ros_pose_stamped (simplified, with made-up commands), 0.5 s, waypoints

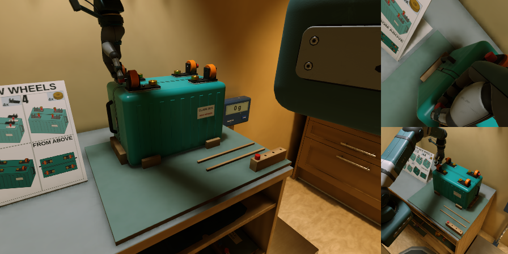R 634 95 282, -71 7 -70, 69 -12 -72, 0, tips 16 38 124, 15 61 125, 7 45 63. Base. Camera 57 334 399, 69 -60 -41, -65 -76 1
pose: {position: {x: 0.6343, y: 0.0953, z: 0.2824}, orientation: {x: -0.699, y: -0.601, z: 0.270, w: 0.280}}
gripper: {position: 0.0001}
thumb: {thumb_x: 0.0160, thumb_y: 0.0375, thumb_z: 0.1241}
index: {index_x: 0.0155, index_y: 0.0608, index_z: 0.1253}
middle: {middle_x: 0.0070, middle_y: 0.0445, middle_z: 0.0630}
base: {forward: 0.0000, left: 0.0000, turn_left: 0.000}

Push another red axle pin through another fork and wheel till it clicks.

pose: {position: {x: 0.6321, y: 0.0809, z: 0.2821}, orientation: {x: -0.699, y: -0.600, z: 0.270, w: 0.279}}
gripper: {position: 0.0000}
thumb: {thumb_x: 0.0206, thumb_y: 0.0726, thumb_z: 0.1054}
index: {index_x: 0.0234, index_y: 0.0251, index_z: 0.1063}
middle: {middle_x: 0.0069, middle_y: 0.0445, middle_z: 0.0628}
